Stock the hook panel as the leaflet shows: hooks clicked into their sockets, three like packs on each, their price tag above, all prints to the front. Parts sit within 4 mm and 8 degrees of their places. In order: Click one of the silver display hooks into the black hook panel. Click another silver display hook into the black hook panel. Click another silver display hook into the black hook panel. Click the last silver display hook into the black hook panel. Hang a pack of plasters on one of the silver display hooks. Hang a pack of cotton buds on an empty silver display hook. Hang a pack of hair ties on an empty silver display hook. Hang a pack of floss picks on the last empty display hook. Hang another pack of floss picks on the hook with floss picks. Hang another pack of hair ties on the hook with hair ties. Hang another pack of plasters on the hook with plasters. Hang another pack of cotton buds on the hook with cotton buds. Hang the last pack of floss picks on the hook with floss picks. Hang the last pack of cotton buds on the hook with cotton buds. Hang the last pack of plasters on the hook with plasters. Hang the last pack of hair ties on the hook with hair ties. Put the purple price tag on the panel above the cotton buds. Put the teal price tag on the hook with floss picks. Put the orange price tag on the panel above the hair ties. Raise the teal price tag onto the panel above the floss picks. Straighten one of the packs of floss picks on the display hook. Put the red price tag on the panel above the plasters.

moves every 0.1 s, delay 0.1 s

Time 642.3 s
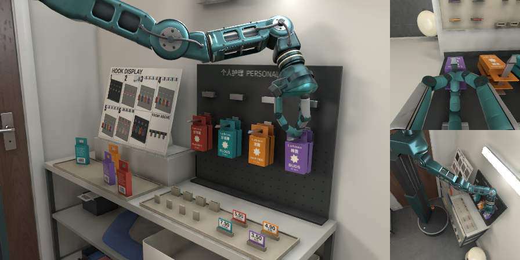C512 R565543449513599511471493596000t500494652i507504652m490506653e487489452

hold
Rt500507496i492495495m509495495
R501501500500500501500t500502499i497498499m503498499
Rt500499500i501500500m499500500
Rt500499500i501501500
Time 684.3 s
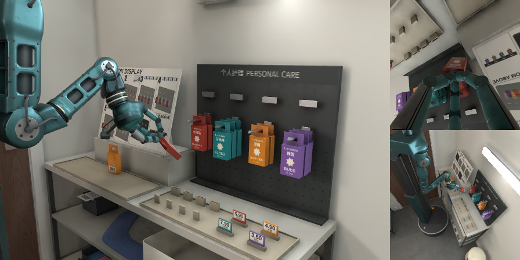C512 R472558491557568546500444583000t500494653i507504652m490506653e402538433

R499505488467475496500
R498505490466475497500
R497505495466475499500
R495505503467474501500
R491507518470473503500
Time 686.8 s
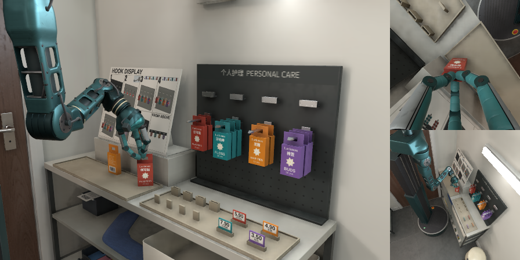C512 R457577511526596508412520542004t500493653i509505653m488507653e412538451

Rt500493500i504503500m496503500
Rt500487500i509505500m491505500
Rt500489500i507504500m493504500
Rt500494500m497502500
Rm501499500
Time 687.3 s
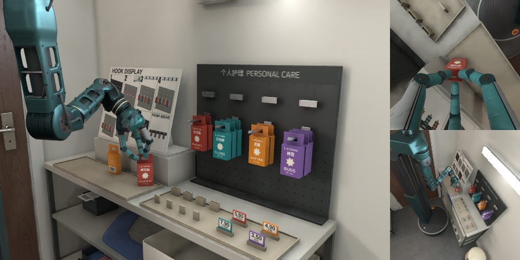C512 R457577511526596508412520542023t500481653i516509652m481511653e412538451

hold
hold
hold
R499493500500499501500
R498486500499497501500
R500482501497492503500
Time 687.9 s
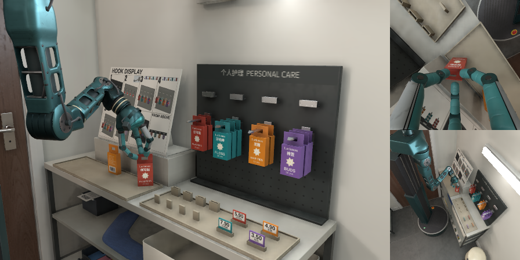C512 R456575511525597508411520541024t500479653i517510652m482510652e412538451

R502481503495485506500
R504486504493477508500
R504492504492470510500
R501498503493464510500
R499501502494462508500
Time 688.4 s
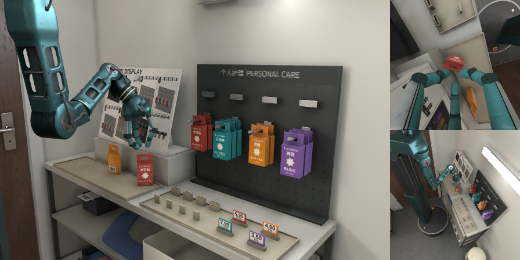C512 R457568512509600503400509501024t500479653i517510652m483510652e413538454

R498502501496463506500
R498502500498467504500
R499502499499474502500
R500502499500482501500
R501501499501490501500
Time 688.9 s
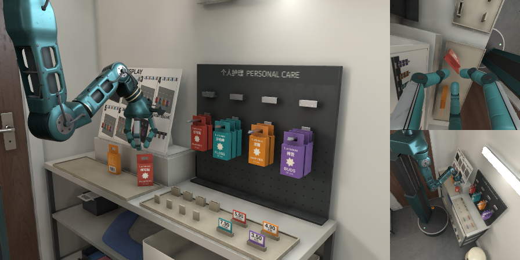C512 R456569513500600500416500445024t500479653i517510652m483510652e413538450

hold
R500500500500499500500
hold
hold
R500503500500499500500
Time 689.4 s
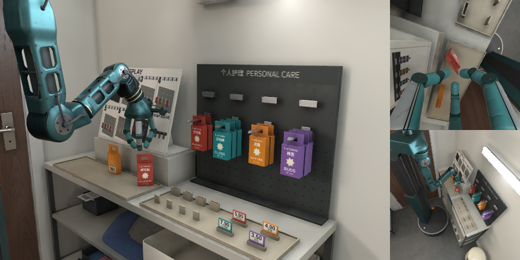C512 R456570513500600500420500440024t500479653i517510652m483510652e413539449

R500508501500498499500
R499514500500497499500
R499517500500497500500
R499513500500498500500
R500507501
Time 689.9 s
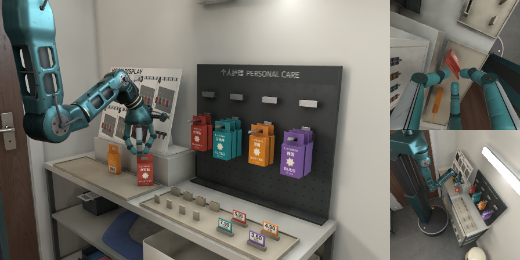C512 R456575513500600500422500437024t500479653i517510652m483510652e412539447

hold
hold
Rt500504500i498499500m502499500
Rt500506500i496498500m504497500
Rt500506500
Rt500506500i496498500m505497500
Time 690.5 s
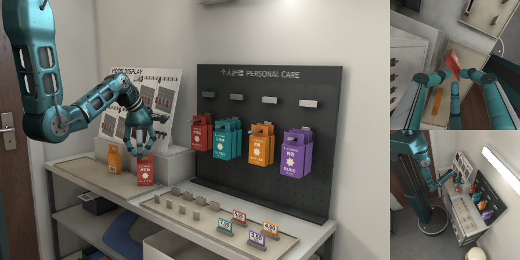C512 R456576513500600500423500437020t500483653i516509652m484509653e412539447

Rt500506500i496498500m505497500
Rt500506500i496498500m505497500
Rt500506500i496498500m505497500
Rt500506500i496498500m505497500
Rt500501500i500500499m505497500
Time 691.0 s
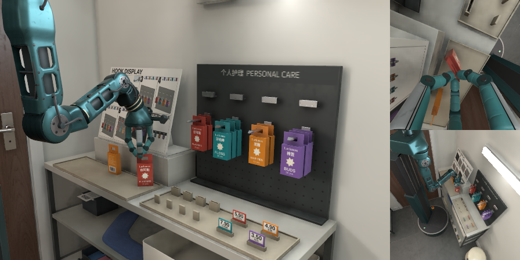C512 R456576513500600500423500437005t500492653i511506653m491505653e412539447

Rt500504497i496498497m504498497
Rt500507495i492495495m508496494
Rt500510494i488493493m511494491
Rm511494493
R500498500i489494494
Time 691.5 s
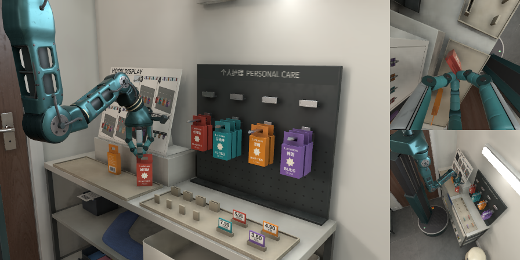C512 R456576513500600500423500437001t500494652i510506652m493504652e412539447

R500491500
R500482499
R501473497500502500500
R502468493500505500500
R507469485500510500500
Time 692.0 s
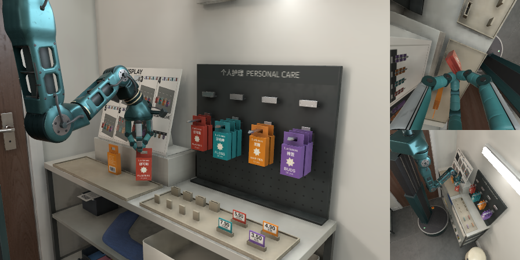C512 R456570512501600500422501438000t500494652i510506652m493504652e413539448

R514471477500517500500
R527468472501525500500
R539464470501531499500
R550465474500535499500
R556470481499536499500
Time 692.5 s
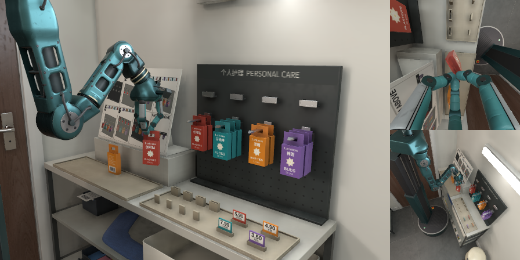C512 R467552500502600502405502469000t500494652i510506652m493504652e419538454

R552479493497531501500
R542489503495523504500
R528496506495515504500
R514499506497508502500
R505500504499503501500
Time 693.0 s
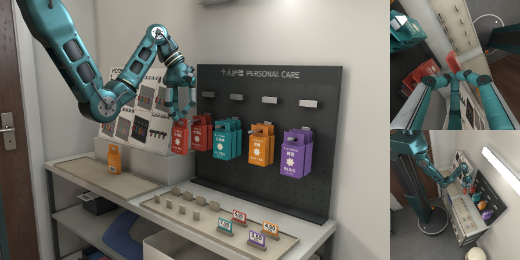C512 R490543497497600497402498518000t500494652i510506652m493504652e439530469

hold
hold
hold
hold
R504500504499498497500
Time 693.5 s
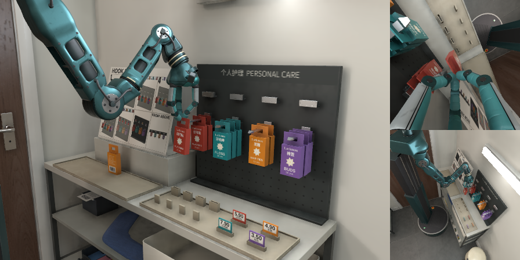C512 R491543498496600496402497520000t500494652i510506652m493504652e440529471

R507499509499496494500
R512499514500496495500
R515499517500498497500
R513500514
R508502508
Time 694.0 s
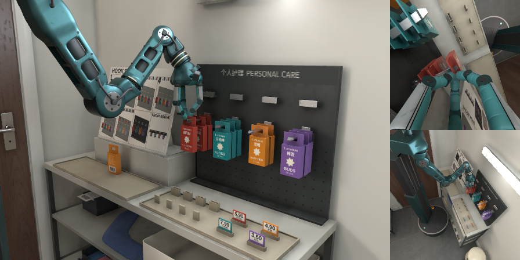C512 R496542503503600495401503516000t500494652i510506652m493504652e441527473

R503502503
hold
hold
hold
R501500501
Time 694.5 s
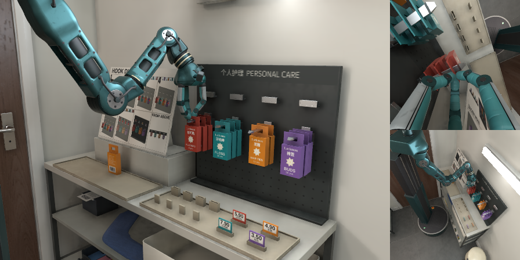C512 R498543505503600495401504516000t500494652i510506652m493504652e442526474

hold
R501500501
Rt500506497i492495496m508495496
Rt500502499i497498499m503498499
Rt500499500i501500500m499500500
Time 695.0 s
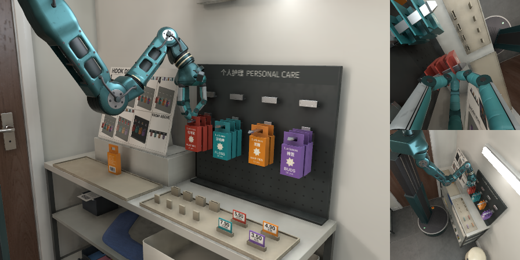C512 R499543506503600495401504516000t500494652i510506652m493504652e442526475

Rt500499500
Rt500498499i501501499m498501499
Rt500497499i502501499m498501499
Rt500493500i505503500m495503500
Rt500492501i506504501m494503501
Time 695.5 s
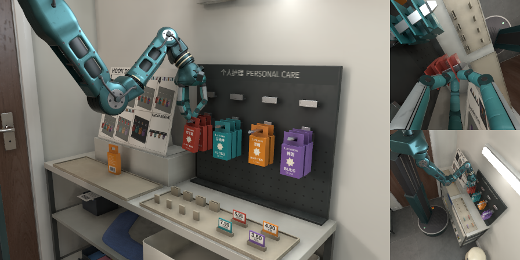C512 R499543506503600496401504516006t500491652i512507652m491505652e442526475

Rt500493501i504502501
Ri501500500
Ri498499500
hold
hold
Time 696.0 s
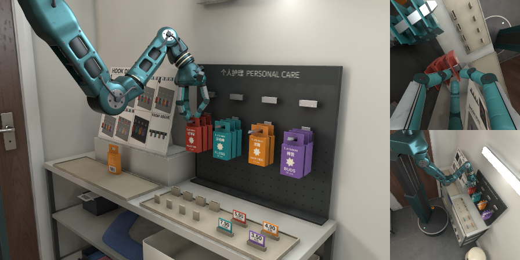C512 R499543506503600495401504516019t500483652i517510652m485508653e442526475

R500497500t500499500m499500500
R499493500
R498490499
R495489498500500498500t500498500i502501500m497501500
R486490495499502494500
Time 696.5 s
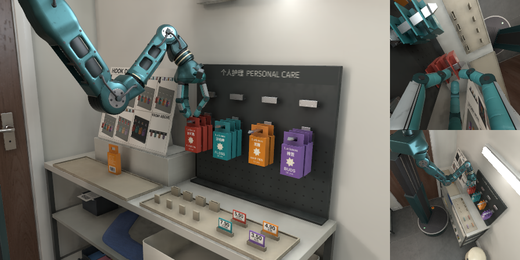C512 R498541506503600496401504516019t500482652i515509652m485509653e443526475

R474492495500504491500t500498500i502501500
R460498505509507492500
R449504517520510494500
R447509529529511500500
R449511538534511507500
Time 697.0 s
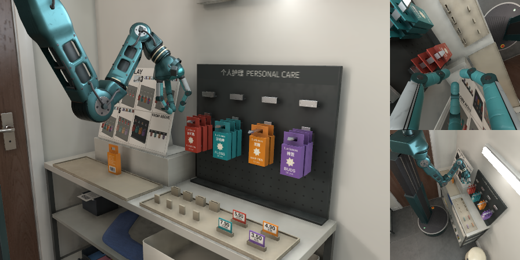C512 R482538508516598508405513527024t500480652i517510652m482510653e430532471

R452509540535512514500
R455506539534513518500
R458503536531515522500
R459501533528516525500
R463499529525518528500
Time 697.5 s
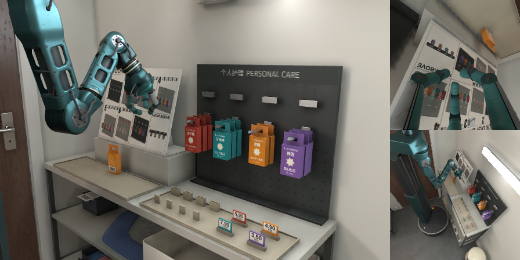C512 R457541529504579561416469545024t500479652i517510652m482510653e419537460

R467499524521519530500
R471500520517520532500
R475502517514522533500
R479504513509523533500
R482507510505523533500
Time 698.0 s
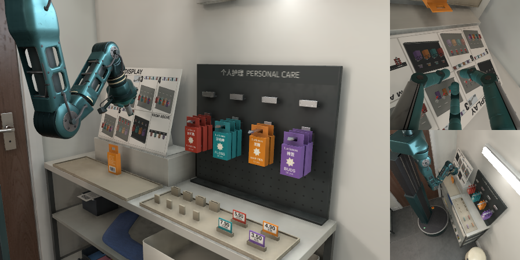C512 R439540542497551586466419547024t500479652i517510652m482510653e415538454

R485511508502524533500
R487514506499524532500
R489517504495525531500
R490519502492525531500
R490521500489525530500
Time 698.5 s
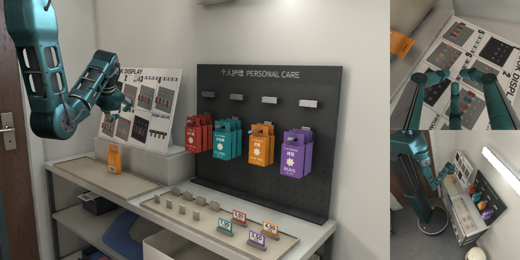C512 R432547546508551586538419545024t500479652i517510652m482510653e414538453

R491523499486525528500
R491524497483525526500
R490523496481525525500
R490522496479526523500
R491521496478526521500
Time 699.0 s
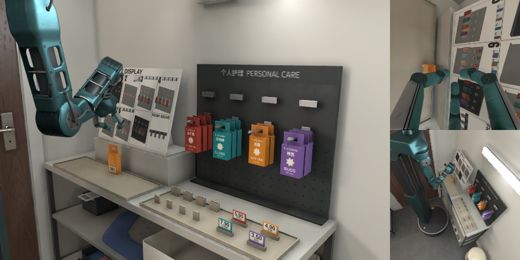C512 R426560545512577563588463529024t500479652i517510652m482510653e415537458

R492518497476526519500
R494514499475526516500
R497509502477524512500
R500505504481520508500
R501502504486514504500
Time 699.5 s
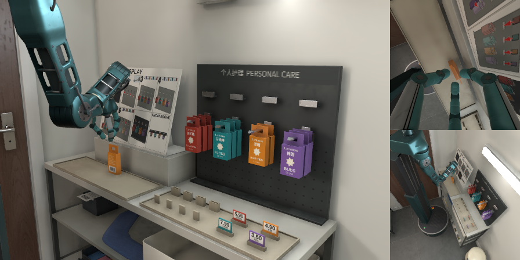C512 R422569543504598520600498491024t500479652i517510652m482510653e419534470

R500500502492509502500
R500499500496504501500
hold
hold
hold
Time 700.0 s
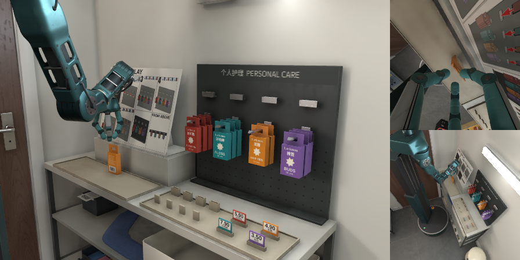C512 R422569543501600505597500476024t500479652i517510652m482510653e420531477

R500504500501500500500
R501509500
R502515500
R502517501
R501513500
